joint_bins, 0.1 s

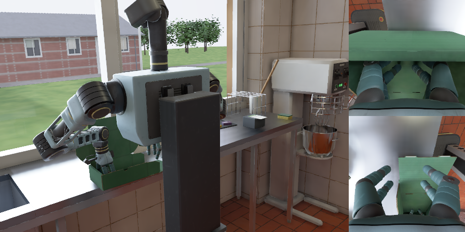R joints 33 49 -49 95 64 -80 -145, 458 -247 973, 0 17 -99, -100 5 1, 63, tips 19 -39 131, 19 40 131, -19 39 131, -19 -39 131. L joints 48 26 -77 91 55 -79 -121, 426 55 947, -1 -9 -100, 100 -6 0, 23, tips 19 19 130, 19 -20 131, -19 -20 131, -19 19 131. Torso joints 897. Base. Camera -813 630 1553, 76 -61 -24, -63 -78 -4

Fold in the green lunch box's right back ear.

130 123 127 121 126 128 127 144 128 128 128 128 128 128 128 128 128 128 128 128 128 127 128 127 128 128 127 54 128 128 128 128 128 128 128 128 128 128 128 128 128 128 128 128
